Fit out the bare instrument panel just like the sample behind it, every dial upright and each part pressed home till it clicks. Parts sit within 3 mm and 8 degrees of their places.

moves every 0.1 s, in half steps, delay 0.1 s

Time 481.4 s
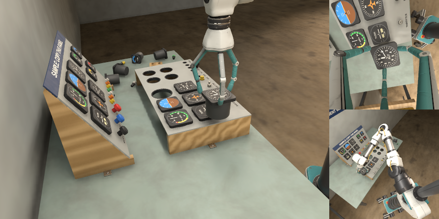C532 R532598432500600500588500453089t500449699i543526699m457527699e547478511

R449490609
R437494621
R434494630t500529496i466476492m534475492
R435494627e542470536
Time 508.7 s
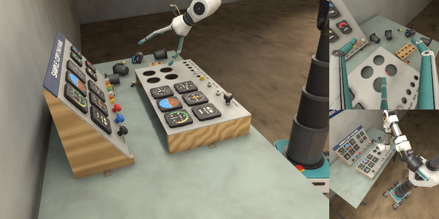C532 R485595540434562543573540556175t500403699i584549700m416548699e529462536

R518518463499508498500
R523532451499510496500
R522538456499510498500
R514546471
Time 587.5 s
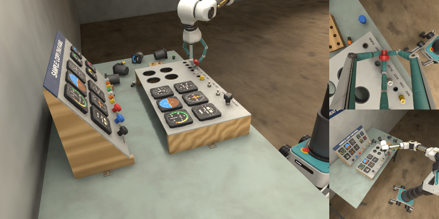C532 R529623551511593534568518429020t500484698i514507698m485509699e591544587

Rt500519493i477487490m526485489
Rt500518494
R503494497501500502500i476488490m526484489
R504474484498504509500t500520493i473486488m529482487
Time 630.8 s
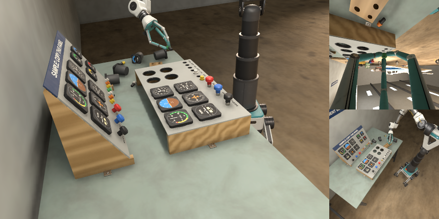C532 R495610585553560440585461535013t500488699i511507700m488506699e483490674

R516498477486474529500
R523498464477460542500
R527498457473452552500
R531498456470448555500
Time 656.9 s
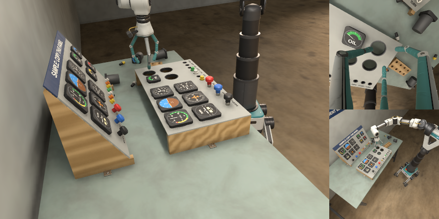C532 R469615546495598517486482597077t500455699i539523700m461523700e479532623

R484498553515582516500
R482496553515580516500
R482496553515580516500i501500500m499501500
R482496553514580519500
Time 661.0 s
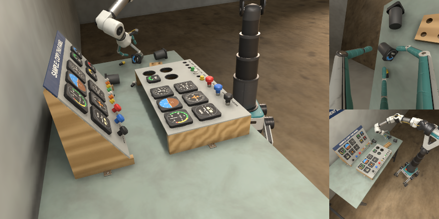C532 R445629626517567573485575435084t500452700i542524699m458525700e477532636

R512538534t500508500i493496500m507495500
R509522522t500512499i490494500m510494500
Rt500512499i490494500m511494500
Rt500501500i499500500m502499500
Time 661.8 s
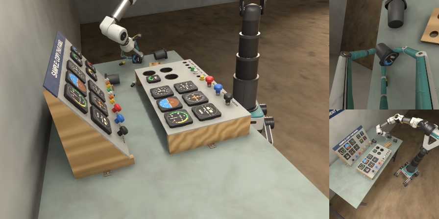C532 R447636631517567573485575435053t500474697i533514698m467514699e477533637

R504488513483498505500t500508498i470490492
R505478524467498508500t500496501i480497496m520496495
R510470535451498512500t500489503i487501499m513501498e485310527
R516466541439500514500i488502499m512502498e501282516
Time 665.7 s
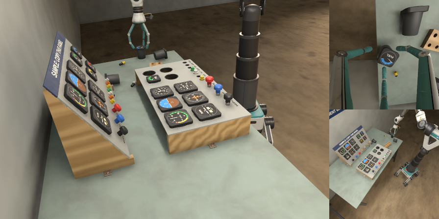C532 R452629655497599488483488402084t500452699i542524699m458525700e492476686

R503470497503456503500
R503480497504446505500
R501482498504438505500
R501484496506430505500
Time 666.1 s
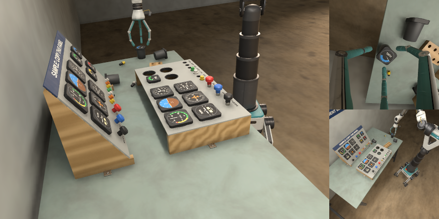C532 R452625655498599489511490401084t500452699i542524699m458525700e494474687

R501484496506424507500
R500486492506420507500e501516512
R500486494506418507500e503518516
R500488492506420505500
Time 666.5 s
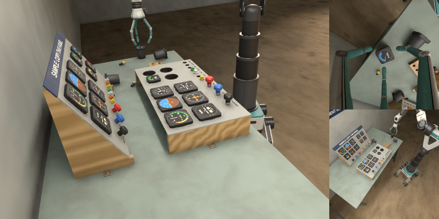C532 R452623654498600492553494415084t500452699i542524699m458525700e495475689

R500488494506424505500
R500492492506434505500
R500494492503444503500
R500496492503444503500
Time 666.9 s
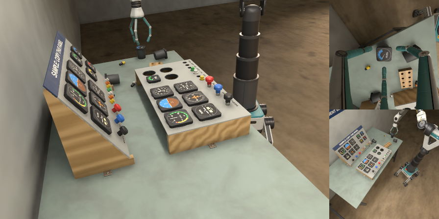C532 R451622654499600494581498442084t500452699i542524699m458525700e496476690

R499498490505440503500
R499498488505432503500
R500498487505430503500t500499500m499500500e492528509
R499496488505434503500
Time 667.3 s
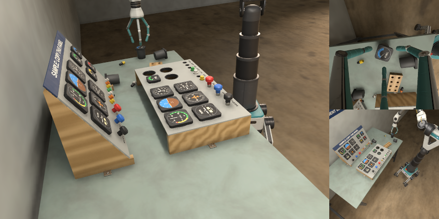C532 R451622652499600496597500475084t500452699i542524699m458525700e495478691

R500496492502442501500
R500498492504444501500
R499500490504440501500
R499504490504432501500
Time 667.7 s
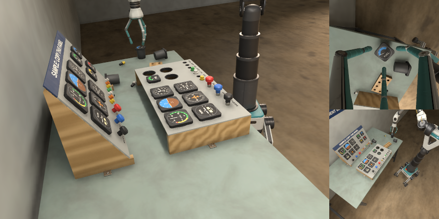C532 R451622651499600498600501508085t500451699i542524699m457524700e495480692

R499506488504428501500
R499508490504434501500e489536505
R502508491502444499500e490534503
R502506493502462499500e492528502
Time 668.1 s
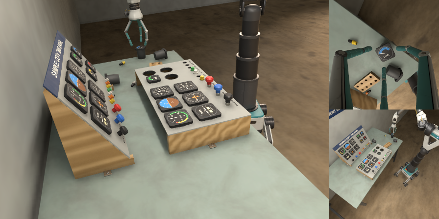C532 R450624650500600499590501544085t500451699i542524699m457524700e494484693

R503504497502478499500
hold
R501498498
hold
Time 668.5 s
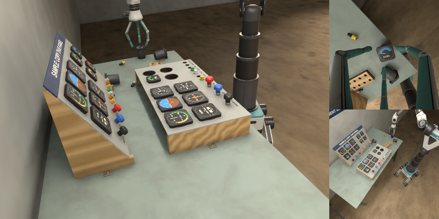C532 R450625649500600500585500553085t500451699i542524699m457524700e493485693

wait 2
R505516503500494500500
R506532507500490500500t500503500i497499500m502499500
R504534507500490500500t500508500i493496500m507496500
R504524505t500512500i490494500m510494500
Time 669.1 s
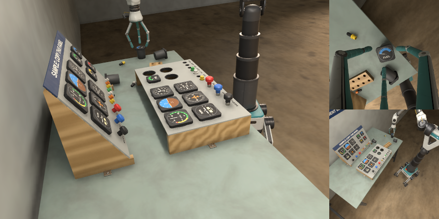C532 R450628650500600500583500555081t500453699i540523699m458524700e492487693

Rt500512500i490494500m511494500
Rt500512500i490494500m511494500
Rt500504499i494496499m505496499
Rt500512497i482488495m517488495
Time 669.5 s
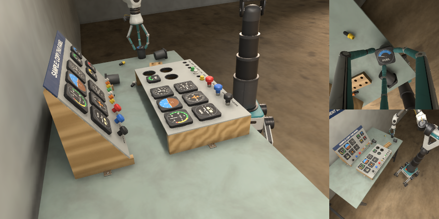C532 R450630651500600500582500557063t500463700i533520700m467521700e492488693

Rt500522494i470482490m529481490
R503492497t500526493i468480489m532480489
R508464493
R519430486500498500500t500525494i469480490
R540398472500494500500m531480490
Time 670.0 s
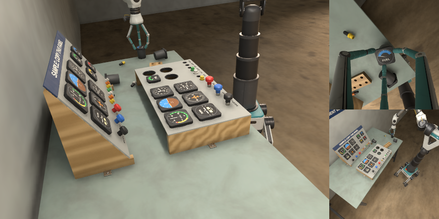C532 R451628650500600500582500557061t500464699i531519699m468519699e493485693

R562380455500490500500e537430514
R574378434500488500500e535430504
R578386419500486500500e527438494
R573404399500484500500e507454475
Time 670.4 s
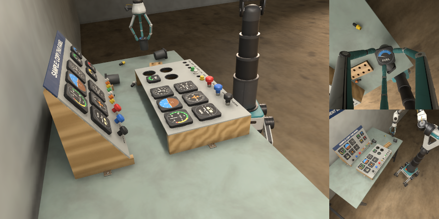C532 R460610643500600500579500561061t500464699i531519699m468519699e500472695

R566424385500484500500e488472460
R551448383500484500500e473492450
R540468388499486498500
R529484393499486498500
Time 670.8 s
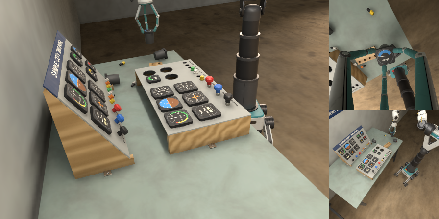C532 R470598625499600500573501568061t500464699i531519699m468519699e498468687

R525492393499486498500
R527496378500484500500i470479490
R528498361500484500500e435554413
R531498351500482500500e433566407
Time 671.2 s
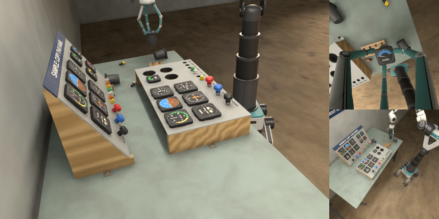C532 R474597607500600500567500574061t500463699i532519699m468519699e490472676

R529498352498482501500e437576408
R529498371498484501500e449574417
R526496388498486501500
R521498394498488501500
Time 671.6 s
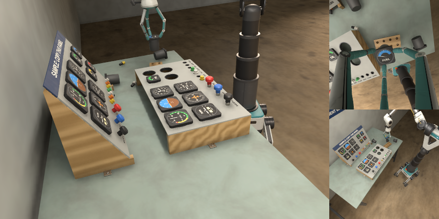C532 R478597584500600500560500580061t500463699i532519699m468519699e481483662

R517498387498488501500m530479490
R508504371498486501500
R496510357500484500500
R476520355500486500500
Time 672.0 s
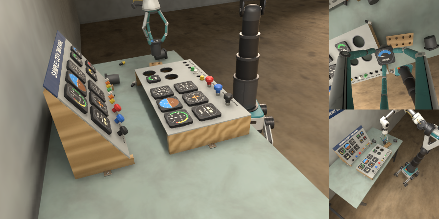C532 R480598565500600500554500584061t500463699i532519699m468519699e475500648

R461526361500490500500
R459534389499492502500
R467536422
R478528454499496502500
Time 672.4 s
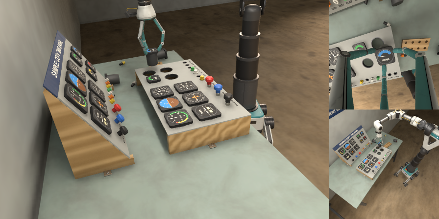C532 R474603543501600500549499587061t500463699i532519699m468519699e476522631

R489516476
hold
R499500498i470478490m530479490
hold
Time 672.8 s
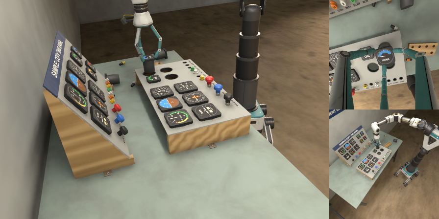C532 R472606538500600500547500588061t500463699i532519699m468519699e477525628

hold
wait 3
R504496505
hold
R504494505
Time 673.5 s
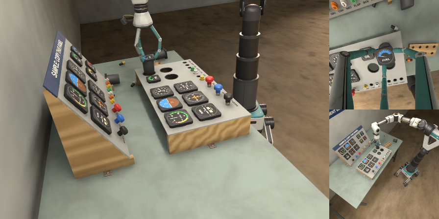C532 R472606538500600500547500588061t500463699i532519699m468519699e477525628

hold
hold
R503496503m529478490
hold
R501500502502500499500t500535490i458471482m542471482
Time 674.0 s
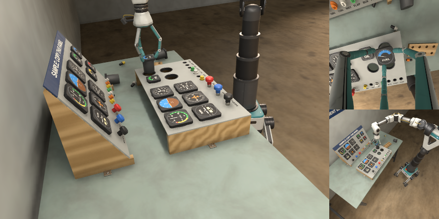C532 R472606539500600500547500588061t500463699i531519699m468519699e476525628

R498510501t500543486i450466476m551467476
R498524499503500497500t500544485i449466475m552466475
R500540500m551466475
R501552502
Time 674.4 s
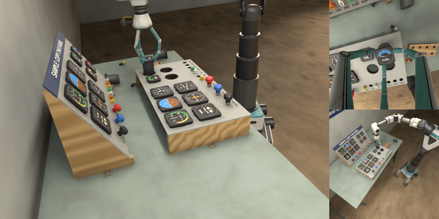C532 R471610538501600501547498588060t500464698i531519699m469519699e477527627

R501562502
R501564502
R502562501
R505558503
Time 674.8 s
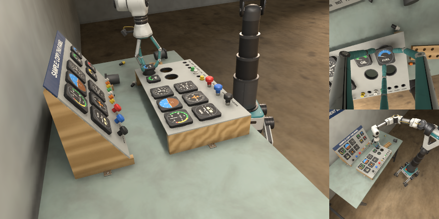C532 R471621538502600502547498588060t500464698i531519699m469519699e478531625

R502550501
R503540503i450464475m551465475
hold
R501528502i448468476m553469476
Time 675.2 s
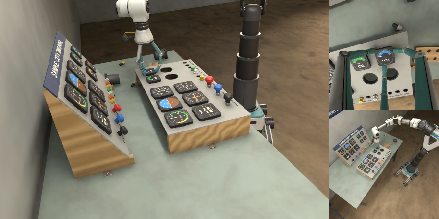C532 R471624538501600501548499588060t500464698i531519698m469519699e479533625

R501514502
R501500504
R501486504
R501480504
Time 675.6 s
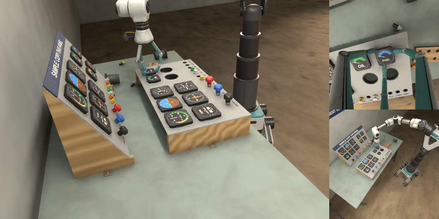C532 R471624538501600501547498588060t500464698i530520699m469520699e478533625

hold
hold
Rm554468474
Ri450468476m552468476
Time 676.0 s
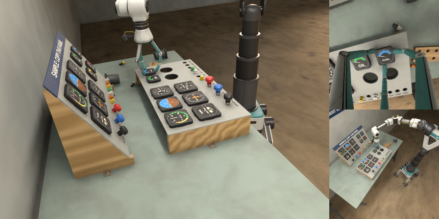C532 R471623538501600501547498588053t500468697i527519698m472519699e478532625

hold
Rt500538487
Rt500529492i462474484m540474484
Rt500510499i485488496m516488495
Rt500494502i505499500m497499500
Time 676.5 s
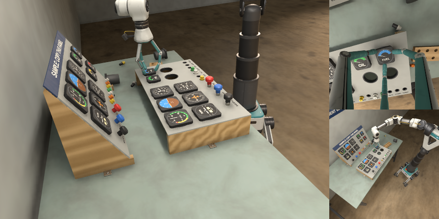C532 R471622538502600502547498588053t500468697i527519699m471519699e478532625

Rt500491503i508501501m493502501
Rt500490502i510502501m492502501
Rt500495501i505502501
Rt500500499i501501500m499500500
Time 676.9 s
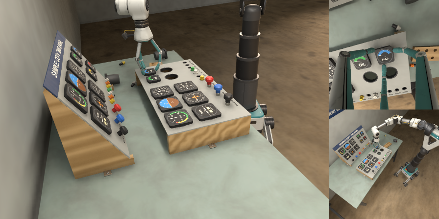C532 R471622538501600501547498588069t500458700i535520700m465520700e478531625

Rt500501500i499500500m501500500
R505496503t500501500
R507492502
R508484506499500502500
R507476510497500503500
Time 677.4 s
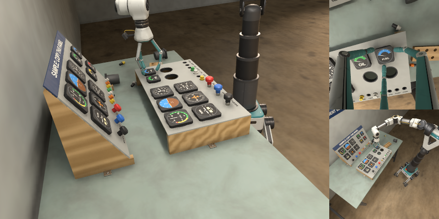C532 R471621539501600501547498588068t500459700i535520700m465520700e478531626

R505476511
hold
hold
Rt500502500i498499500m502499500
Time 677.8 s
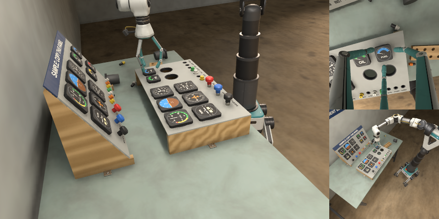C532 R472619540500600500547500588068t500459700i535520700m465520700e477529628

Rt500508500i493496500m507496500
Rt500512500i489494500m511494500
Rt500512500i489494500m511494500
Rt500512500i489494500m511493500
